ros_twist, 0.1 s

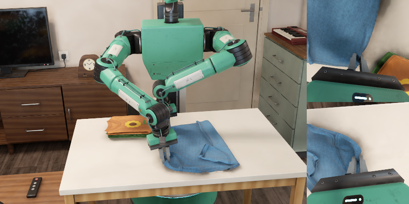R 744 -59 795, -3 13 -99, 25 -96 -13, 11. L 487 -47 794, -2 11 -99, 13 -98 -11, 11. Base. Camera 2009 -79 1586, -92 -2 -39, 0 100 -3

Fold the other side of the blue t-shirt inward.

right_twist: {linear: {x: -0.005, y: 0.007, z: 0.001}, angular: {x: -0.07, y: 0.03, z: -0.01}}
right_gripper: {position: 0.005}
left_twist: {linear: {x: -0.005, y: 0.008, z: 0.009}, angular: {x: -0.03, y: 0.00, z: 0.00}}
left_gripper: {position: 0.005}
cmd_vel: {linear: {x: 0.000, y: 0.000}, angular: {z: 0.00}}
